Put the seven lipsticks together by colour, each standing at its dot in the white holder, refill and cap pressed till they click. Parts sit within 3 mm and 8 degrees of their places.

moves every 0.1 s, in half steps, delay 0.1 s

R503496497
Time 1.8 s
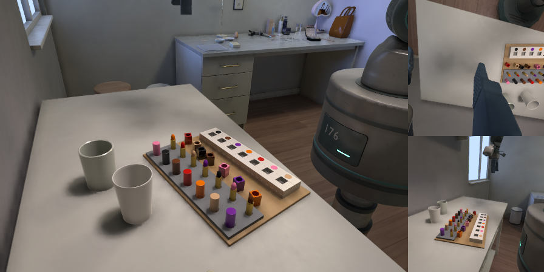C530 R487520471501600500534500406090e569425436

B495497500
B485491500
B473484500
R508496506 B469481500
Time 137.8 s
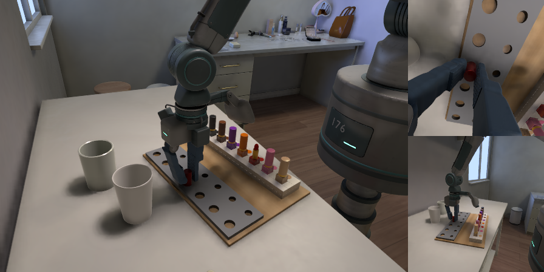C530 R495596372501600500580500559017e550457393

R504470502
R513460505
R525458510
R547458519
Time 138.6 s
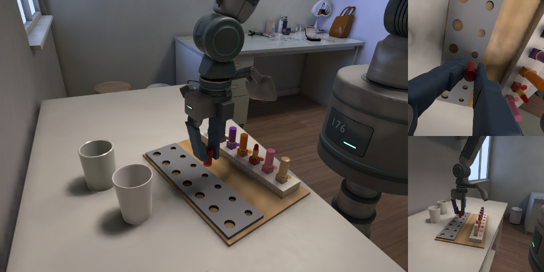C530 R511582379500600499580501559017e563438399

R590462537
R585468534501500499500
R577474530
R556490522
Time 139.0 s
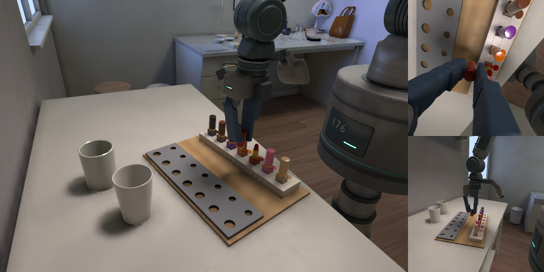C530 R529575386500600500580501560017e575427403

R535504514
R517506506
hold
hold
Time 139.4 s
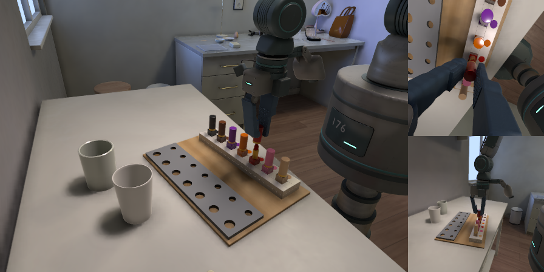C530 R535576389500600500580500559017e576426404

R501498501
R501500501
R501508501
R501514501
R500518500
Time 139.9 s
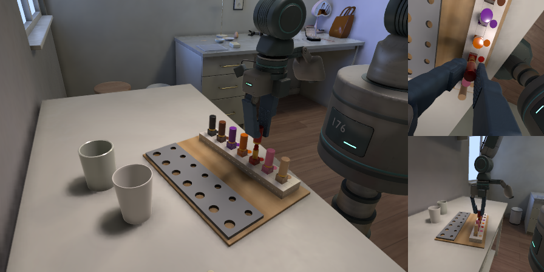C530 R535577389500600500580500560017e574427403

R503520500
R503522500
R503522500
R503524500
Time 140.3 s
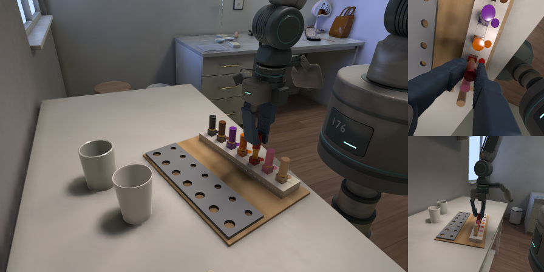C530 R535582389500600500580500559017e570431402

R501524501
R501524501
R501522501
R503524500
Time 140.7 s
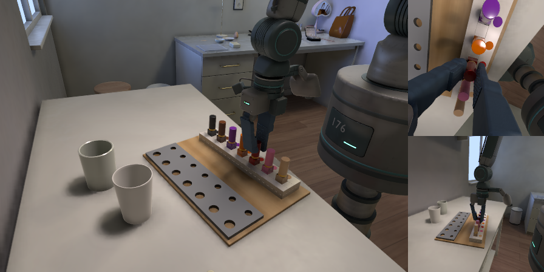C530 R535587389500600500580500560017e567433400

R501530501
R501536501
R503540500
hold
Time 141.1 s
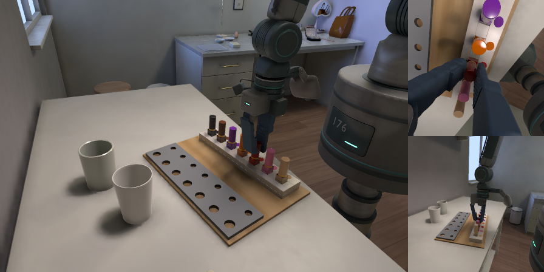C530 R535587389499600499580501560017e567434400

R503536500
R503516500
R503494500
R504488502
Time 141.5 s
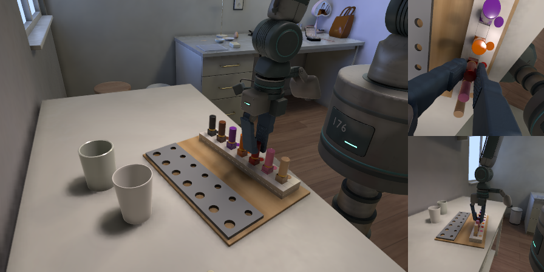C530 R535587389500600500580500559017e567434400

R504486502
R504488502
hold
hold
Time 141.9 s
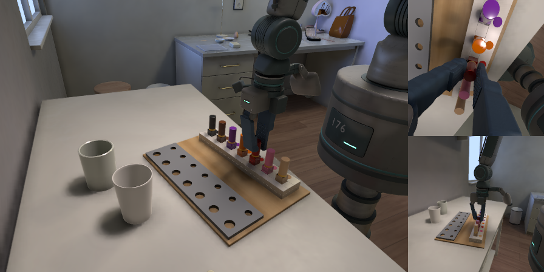C530 R536585389500600500580500560017e569432401

hold
R500504500
R500508500
R500508500
R501502501500500500510
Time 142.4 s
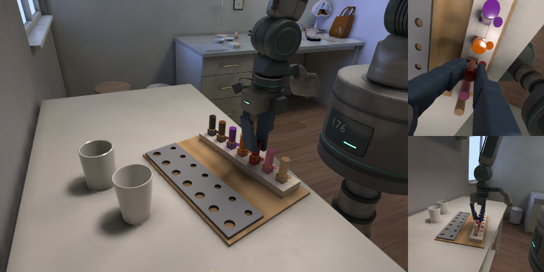C530 R535586389501600500580500560017e567433400

R501500501500500500507
hold
hold
hold
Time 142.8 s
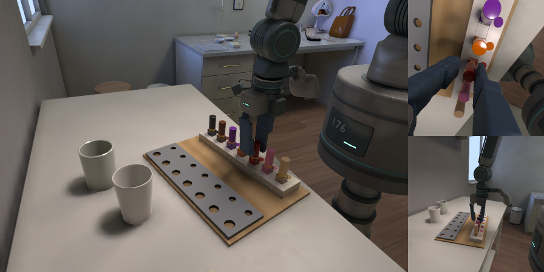C530 R535587389501600500580499560024e567434400

hold
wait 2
R504480502500500500540
R504460502500500500540
R504438502499500501540
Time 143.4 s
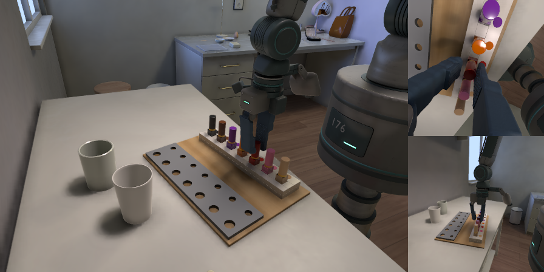C530 R536583389501600500580499560026e570431402

R501428501499500501540
R501422501500500500524
R500424500
R499424499
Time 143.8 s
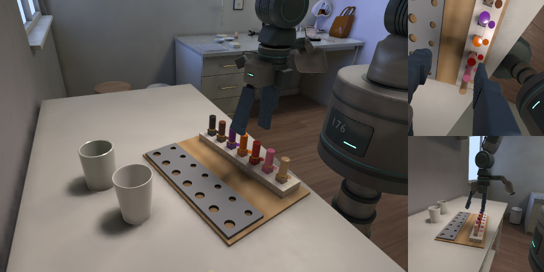C530 R536567389500600500580500560069e582422406

R501426499
R503436500
R501450501
R500472500
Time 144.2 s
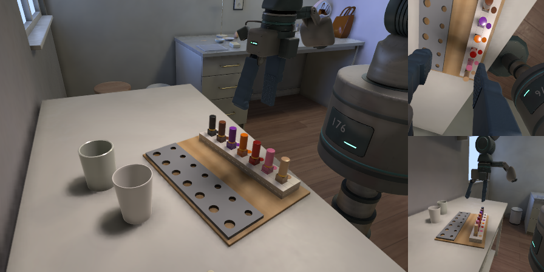C530 R536554389500600500580500560069e592416410

hold
hold
hold
hold
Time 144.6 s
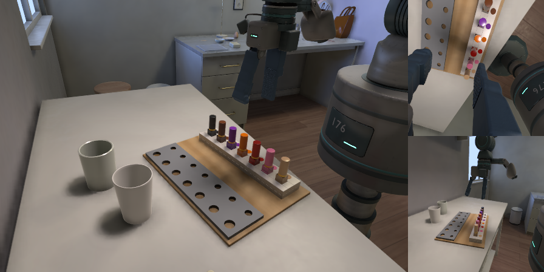C530 R535553389500600500580500560069e593416410

hold
hold
hold
hold
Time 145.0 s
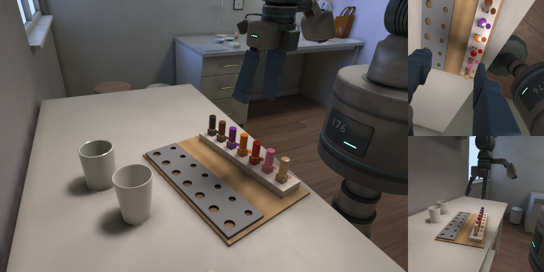C530 R535553389500600500580500560069e593416410

hold
hold
hold
hold
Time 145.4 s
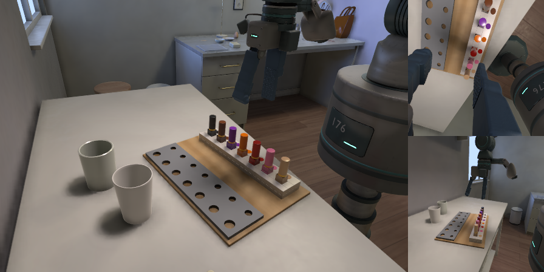C530 R535553389500600500580500560069e593416410

done
